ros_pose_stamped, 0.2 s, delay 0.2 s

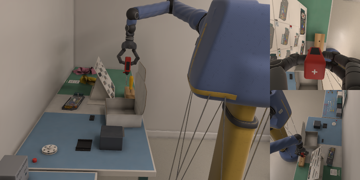R 585 -416 268, 0 2 -100, -97 -23 0, 36, tips 0 -30 158, 15 28 161, -15 28 160. Camera 326 1336 666, 10 -94 -32, -99 -13 8
pose: {position: {x: 0.5853, y: -0.4156, z: 0.2679}, orientation: {x: -0.785, y: 0.619, z: 0.007, w: 0.005}}
gripper: {position: 0.0359}
thumb: {thumb_x: 0.0000, thumb_y: -0.0305, thumb_z: 0.1577}
index: {index_x: 0.0152, index_y: 0.0280, index_z: 0.1606}
middle: {middle_x: -0.0152, middle_y: 0.0279, middle_z: 0.1604}

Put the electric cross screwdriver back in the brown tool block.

pose: {position: {x: 0.5649, y: -0.4471, z: 0.2489}, orientation: {x: -0.783, y: 0.622, z: 0.007, w: 0.002}}
gripper: {position: 0.0210}
thumb: {thumb_x: 0.0000, thumb_y: -0.0155, thumb_z: 0.1509}
index: {index_x: 0.0152, index_y: 0.0158, index_z: 0.1562}
middle: {middle_x: -0.0152, middle_y: 0.0147, middle_z: 0.1553}
